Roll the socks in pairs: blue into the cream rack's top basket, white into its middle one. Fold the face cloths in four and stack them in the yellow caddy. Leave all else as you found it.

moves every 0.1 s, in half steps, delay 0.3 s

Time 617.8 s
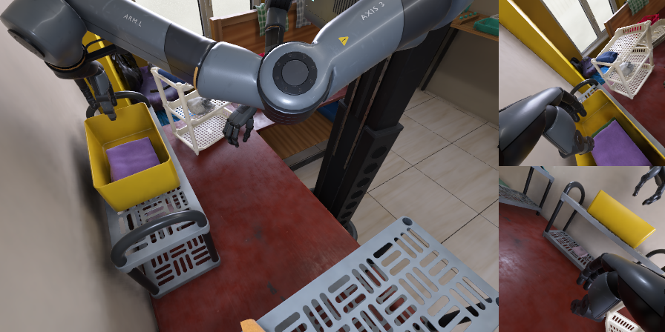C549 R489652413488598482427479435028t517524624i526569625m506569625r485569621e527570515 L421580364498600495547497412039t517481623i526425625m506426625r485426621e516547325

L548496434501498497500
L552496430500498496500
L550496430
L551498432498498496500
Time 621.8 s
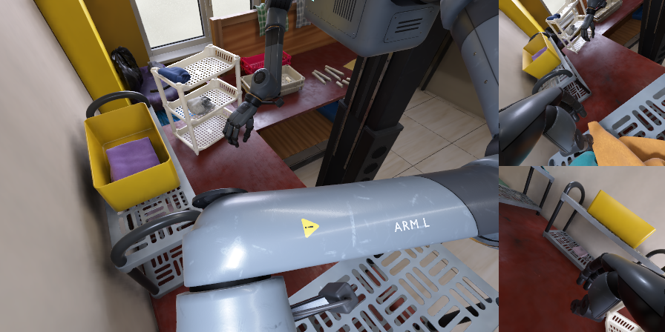C549 R489652413488598482427479435028t517524624i526569625m506569625r485569621e527570515 L498602264516595474548469418033t517477623i526428624m506426624r485427621e580549291

L499532503491500495500
L500532500491500495500
L500530500494500496500
L500524500496500497500
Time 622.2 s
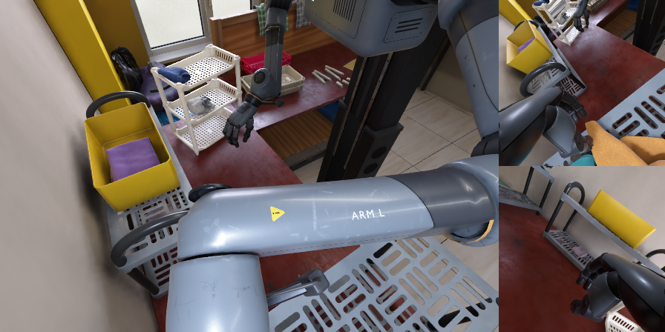C549 R489652413488598482427479435028t517524624i526569625m506569625r485569621e527570515 L497609265520591465545459421035t516479623i526427624m506427624r485427621e577551292

L501518497497500499500
hold
hold
hold
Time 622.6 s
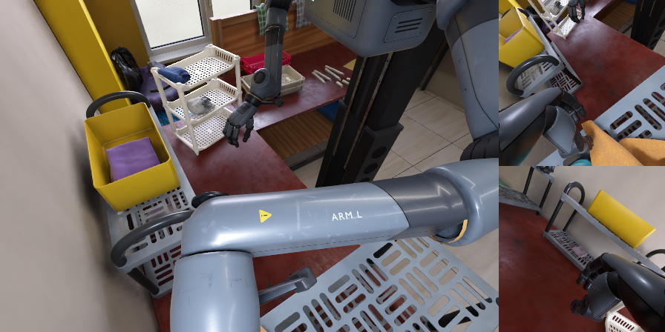C549 R489652413488598482427479435028t517524624i526569625m506569625r485569621e527570515 L497615265523589461544455422035t516479623i526427624m506427624r485427621e576553292

L500504500t501496500i500504500m500504500r500505500
L500506500
L500504500503500501500m500504500r500505500
L500500500t500496500i500504500m500504500r500504500
